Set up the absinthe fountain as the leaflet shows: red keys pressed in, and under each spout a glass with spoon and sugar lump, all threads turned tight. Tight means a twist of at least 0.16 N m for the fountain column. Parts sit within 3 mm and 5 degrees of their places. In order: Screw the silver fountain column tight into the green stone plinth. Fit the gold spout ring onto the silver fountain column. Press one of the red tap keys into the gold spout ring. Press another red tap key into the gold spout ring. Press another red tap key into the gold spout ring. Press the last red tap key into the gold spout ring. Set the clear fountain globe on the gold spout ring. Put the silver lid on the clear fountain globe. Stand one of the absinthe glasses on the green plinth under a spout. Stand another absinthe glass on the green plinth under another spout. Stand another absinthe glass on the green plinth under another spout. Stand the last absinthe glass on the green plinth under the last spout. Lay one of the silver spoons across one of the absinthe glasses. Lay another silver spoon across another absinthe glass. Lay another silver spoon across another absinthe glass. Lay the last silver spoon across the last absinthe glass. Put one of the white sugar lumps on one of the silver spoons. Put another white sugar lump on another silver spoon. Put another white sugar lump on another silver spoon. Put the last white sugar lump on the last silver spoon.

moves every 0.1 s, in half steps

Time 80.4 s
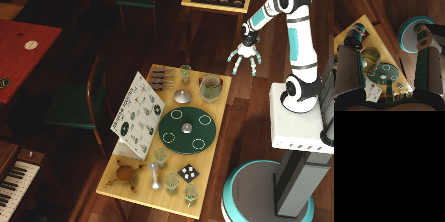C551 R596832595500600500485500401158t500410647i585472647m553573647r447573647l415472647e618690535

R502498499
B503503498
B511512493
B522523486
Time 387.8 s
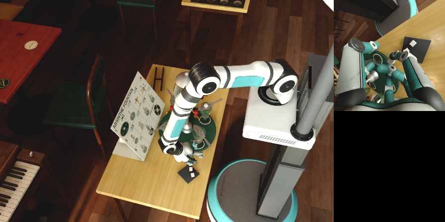C551 R517873471546585525411543518038t500451647i514495647m490485613r491511647l454485647e528726468

R524464537502442499500
R524464537502444499500
R526466538501444502500
R526466538501442502500
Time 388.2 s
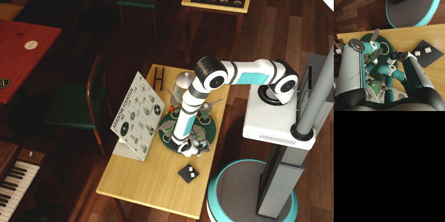C551 R522866480531585542412543479038t500451647i514495647m490485613r491511647l453485647e534716465

R528466539500442500500
R528468539500442500500
R528468539500442500500
R526468541503444500500
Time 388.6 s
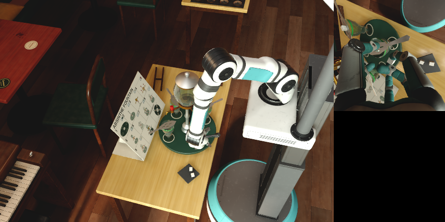C551 R527859488510585551430542442038t500451647i514495647m490485613r491511647l453485647e540706465

R523476540503446500500
R522484536500446500500
R519496531500448500500
R515506529501450502500
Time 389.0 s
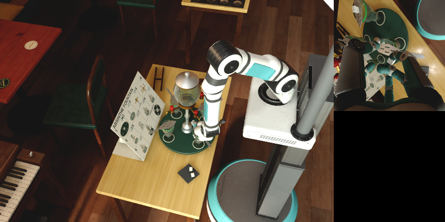C551 R531856496489585551459543420038t500451647i514495647m490485613r491511647l453485647e543701467

R504516535501458502500
R494522542500466500500
R488524544500478500500
R484518538498488501500
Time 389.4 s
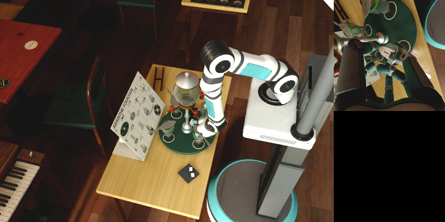C551 R530860505476585547480543412038t500451647i514495647m490485613r491511647l454485647e537705473

R490510523
hold
hold
hold
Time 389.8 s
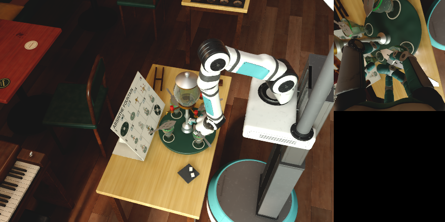C551 R528862507475585546482542411038t500451647i514495647m490485613r491511647l454485647e535707477

hold
hold
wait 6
R501500502500496500500
R503502500500494500500
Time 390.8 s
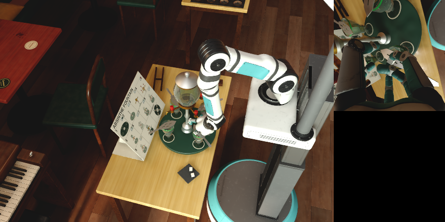C551 R528862507474585546483542411038t500451647i514495647m490485613r491511647l454485647e535707477

R504504499500492500500
R503504498500494500500
R502506499500496500500
R501508502
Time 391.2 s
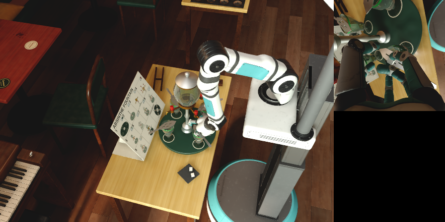C551 R528863507473585545487543411038t500451647i514495647m490485613r491511647l454485647e534709476

hold
hold
R503500500
hold
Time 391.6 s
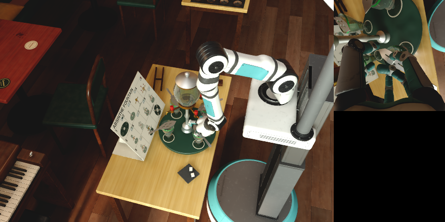C551 R528864507473585545487543410038t500451647i514495647m490485613r491511647l454485647e534709476

Ri505498500r495506500
Ri509498500r495507500
Rr495507500
Rr496506500
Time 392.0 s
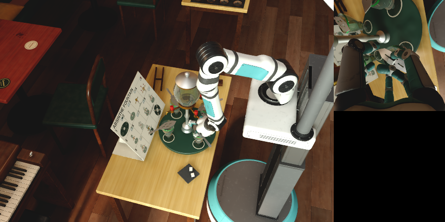C551 R528864507473585545487543410042t500451647i520493646m490485613r487516646l454485647e534710476

Ri501500500r500501500
Ri498501500r502499500
hold
hold
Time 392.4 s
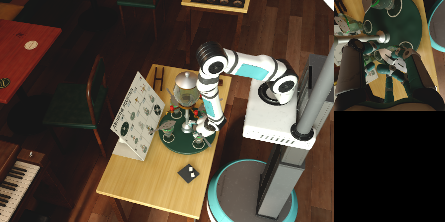C551 R528864507473585545487543410042t500451647i520494647m490485613r487517646l454485647e534710476

hold
hold
R508484491
R515472476
R520472457501504502500
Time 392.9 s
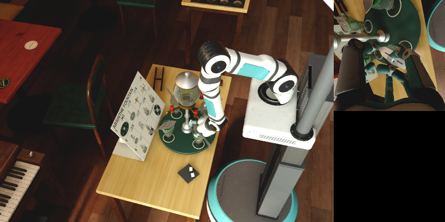C551 R529861504472585545487543410042t500451647i519494646m490485613r488516646l454485647e536707473

R518478441501510502500
R506482432501518502500
R493490428500526500500
R481508419498530501500
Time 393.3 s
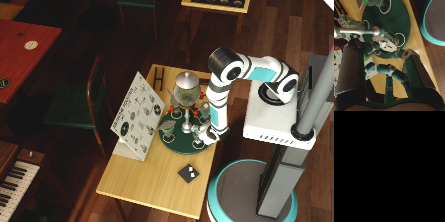C551 R530857490478584549475543413042t500451647i519494646m490485613r488516646l454485647e545703459

R472528413498532501500
R466548413500534500500
R460564415498534501500
R460572418497532500500
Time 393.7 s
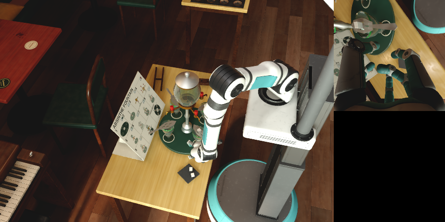C551 R523868470489584553454543422042t500451647i519494646m490485613r488516646l454485647e544714447

R460574425499532498500
R466574443499528498500
R475570464497522500500
R484556489497514500500
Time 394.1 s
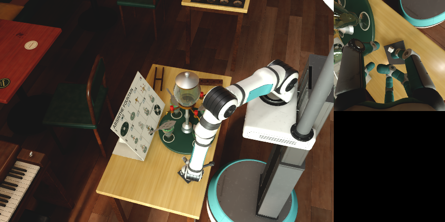C551 R516884457502584553439543433042t500451647i519494646m490485613r488516646l454485647e539734442

R495540506
R502520509
R502506503498500501500
hold
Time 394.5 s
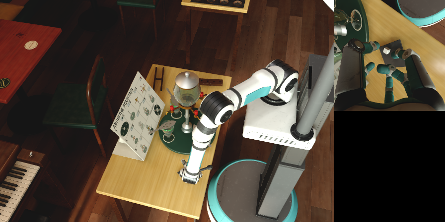C551 R515890457503585553438543435042t500451647i519494646m490485613r488516646l454485647e537739442

hold
R501496502
hold
hold
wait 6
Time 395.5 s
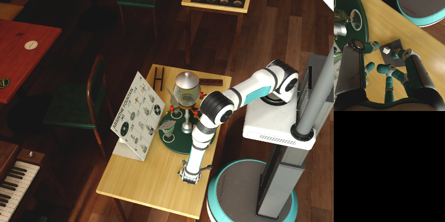C551 R515890457503585553438543434042t500451647i519494646m490485613r488516646l454485647e537739443

R503504520
R506510538
R506518544
R506522538501500502500
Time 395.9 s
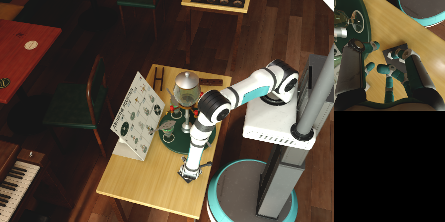C551 R515893465503585553438543434042t500451647i519494646m490485613r488516646l454485647e535740445

R505526526
R503524513
R502514506
hold
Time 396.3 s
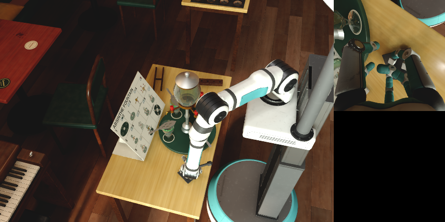C551 R515897467503585553438543435042t500451647i519494646m490485613r488516646l454485647e534745447

hold
Ri494502500r504495501
hold
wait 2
Ri497501500r502498499
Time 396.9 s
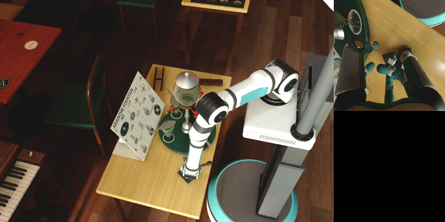C551 R515897467503585553438543435039t500451647i515495647m490485613r490513648l454485647e534745447

Ri496501499r503497497
Ri495502498r504496496
Ri495502497r505496495
Ri494503496r505496496
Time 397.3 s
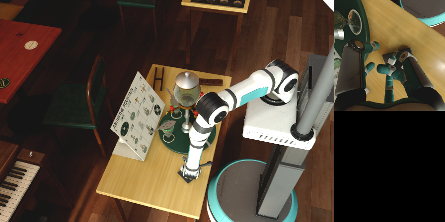C551 R515897467503585553438543435038t500451647i514495647m490485613r491512646l454485647e534745447

Ri494504496r505496496
hold
hold
R500478503500504500500
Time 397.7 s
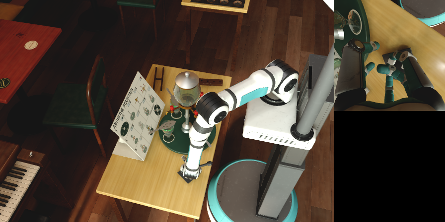C551 R515897467503585553438543435038t500451647i514495647m490485613r491512646l454485647e534745447

R498456507500508500500
R493446510500516500500
R491446517500526500500
R485448519500530500500
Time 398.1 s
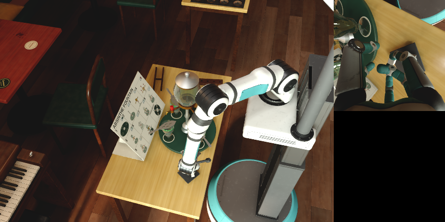C551 R514887469509585552430543443038t500451647i514495647m490485613r491512645l454485647e533736451

R483450523500534500500
R481452525500538500500
R479454526500540500500
R478454527500542500500
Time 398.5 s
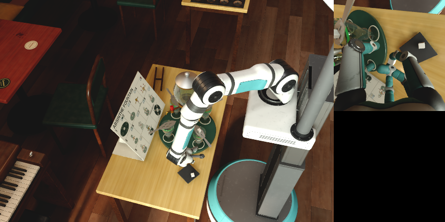C551 R509877474523585547417543464038t500451647i514495647m490485613r491512645l454485647e530729460

R476452531500546500500
R476450534500550500500
R474448535500550500500
R472446536502552499500
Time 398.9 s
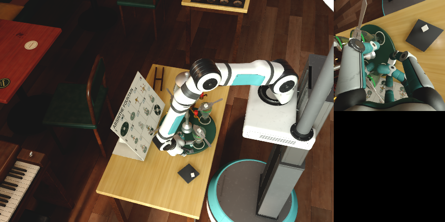C551 R504866481539585536409542497038t500451647i514495647m490485613r491512645l454485647e528724472

R471444537502556499500
R470444540500556500500
R470444540500556500500
R472444542500556500500
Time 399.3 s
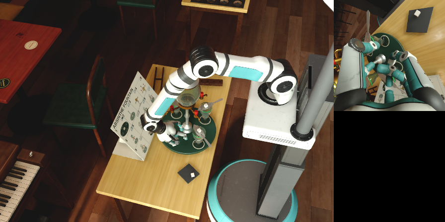C551 R497854488550585516417543535038t500451647i514495647m490485613r491512645l454485647e527719485

R470444543500556500500
R471444545500556500500
R470444546500556500500
R471446545500556500500
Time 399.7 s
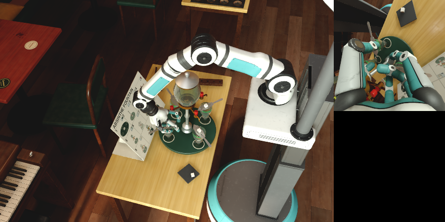C551 R490842497553585494439543567038t500451647i514495647m490485613r491512645l454485647e529716498

R470446546500558500500
R472446549500558500500
R472448552500556500500
R473450556500556500500
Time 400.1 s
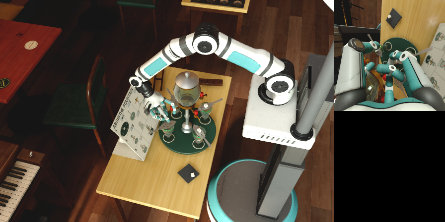C551 R483830507545585472474542587038t500451647i514495647m490485613r491512645l454485647e532712509

R475452562500556500500
R479456571500556500500
R482458582500556500500
R490462596500556500500
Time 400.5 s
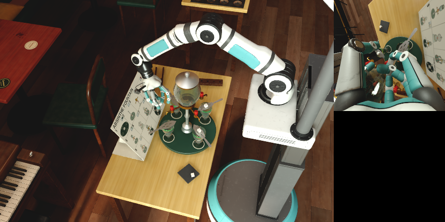C551 R477822520531585457508542590038t500451647i514495647m490485613r491512645l454485647e537709521

R497470608498554501500
R510484616500546503500
R525498619501538502500
R542512614500526500500
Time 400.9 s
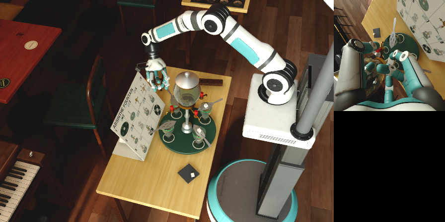C551 R478817547511585448543543579038t500451647i514495647m490485613r491512645l454485647e544709534

R553524606500516500500
R559540593502504499500
R560556582502494499500
R549580558500484500500
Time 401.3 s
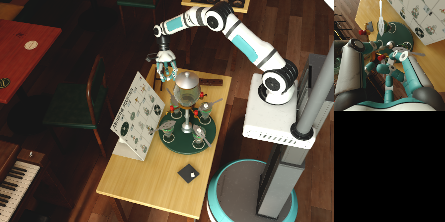C551 R490826569509585447548543577038t500451647i514495647m490485613r491512645l454485647e548716546

R534598532501474502500
R517608499503466500500
R506606475502464499500
R507592460500470500500
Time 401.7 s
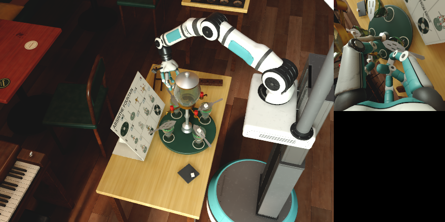C551 R495849571521584450529543585038t500451647i514495647m490485613r491512645l454485647e543733550

R513576455501478502500
R517550457503486500500
R516528465
R511510481500498500500
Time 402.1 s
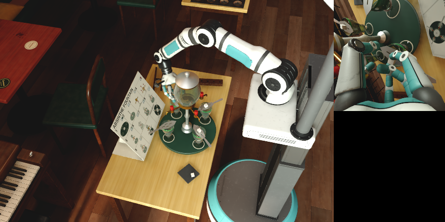C551 R497861562526585454519542589038t500451647i514495647m490485613r491512645l454485647e539737547

R505502494
R502498499
hold
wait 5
R500498497
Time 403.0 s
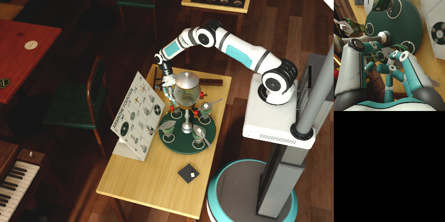C551 R498862561526585454519543588038t500451647i514495647m490485613r491512645l454485647e539737546

hold
hold
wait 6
R502500499501504502500
R502504499501508502500
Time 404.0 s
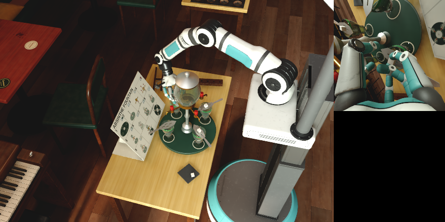C551 R498862561525585453520542588038t500451647i514495647m490485613r491512645l454485647e539736546

R502508499500508500500
R502512499
R502508499
hold
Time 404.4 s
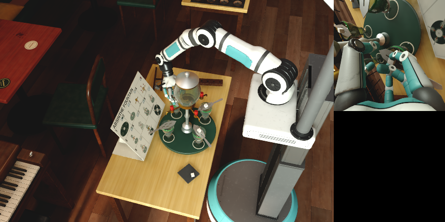C551 R498864561524585453523543588038t500451647i513495646m490485613r491512646l454485647e539738547

hold
Ri508497500r495507500
hold
Ri508497500r495507500
Ri506498500
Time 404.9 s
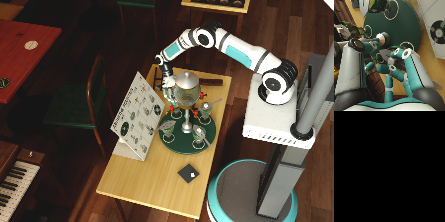C551 R498864561524585453523543588043t500451647i519493646m490485613r487517645l454485647e539738547

Ri501500500r500500501
Ri499501501r501498501
Rr502498501
hold
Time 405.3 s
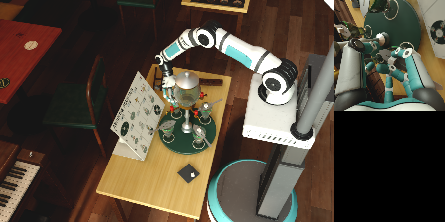C551 R498864561524585453523542588043t500451647i520493647m490485613r487517646l454485647e539738547

Ri499501500
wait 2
R496484511
R487470525
R476460538502494503500
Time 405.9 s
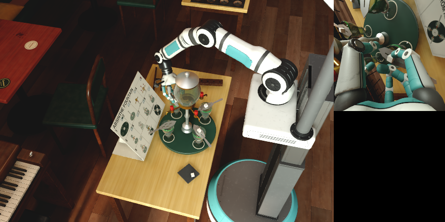C551 R496862563524585453523542588042t500451647i520493647m490485613r488517646l454485647e540738547

R470456546505484504500
R463440544512468506500
R460428530516456508500
R454424500514452509500
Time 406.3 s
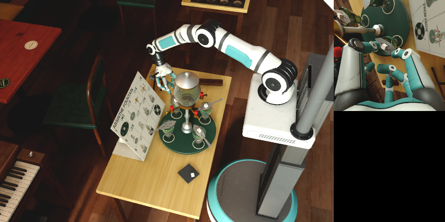C551 R488849573529589465501536593042t500451647i520493647m490485613r488517646l454485647e538735545

R452432466510456507500
R452446431508462504500
R456458406506466501500
R459468390503472498500
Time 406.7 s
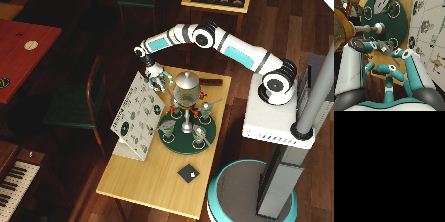C551 R477837560534592481471530591042t500451647i520493647m490485613r488517646l454485647e534726532

R465478386500476497500
R473486382500478497500
R480494382499480496500
R487504381499480496500
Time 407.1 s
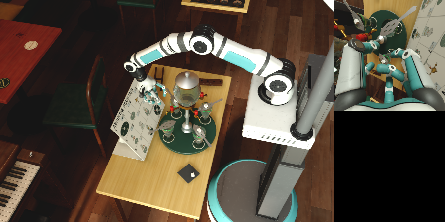C551 R470834534539591488456530585042t500451647i520493647m490485613r488517646l454485647e529722517

R497514381498480494500
R509524383496480495500
R518534388496480495500
R528544395496480495500
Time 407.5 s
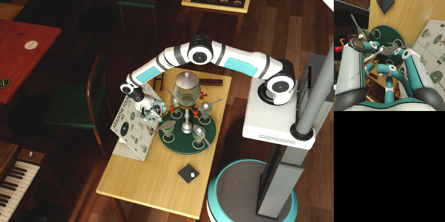C551 R471839508544589494445533577042t500451647i520493647m490485613r488517646l454485647e526723503

R536550399496480495500
R543558404496480495500
R548564411496482495500
R551568418496482495500
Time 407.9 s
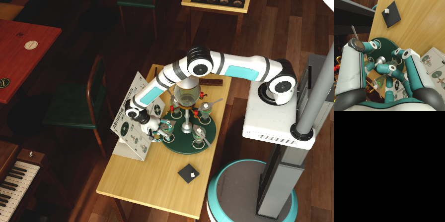C551 R480852487549587499435537567042t500451647i520493647m490485613r488517646l454485647e524727491

R555570420496480495500
R557572423498480497500
R559574425498482497500
R558574428496482498500
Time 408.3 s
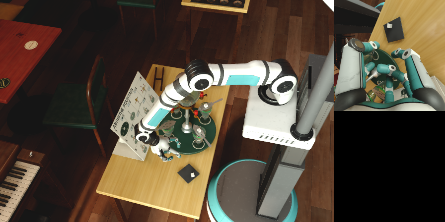C551 R492869470551586505427540556042t500451647i520493647m490485613r488517646l454485647e523735478

R559574432496484498500
R557572446498486497500
R549566462497490500500
R537552479498494501500
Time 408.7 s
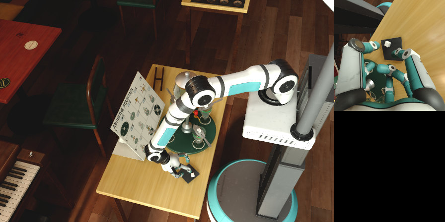C551 R504885457552585510422542547042t500451647i520493647m490485613r488517646l454485647e524746468

R527536492
R514518499
hold
hold
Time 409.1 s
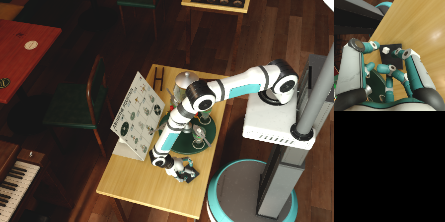C551 R507890456552585510422542546042t500451647i520493647m490485613r488517646l454485647e524749466

hold
hold
hold
hold
R502498503
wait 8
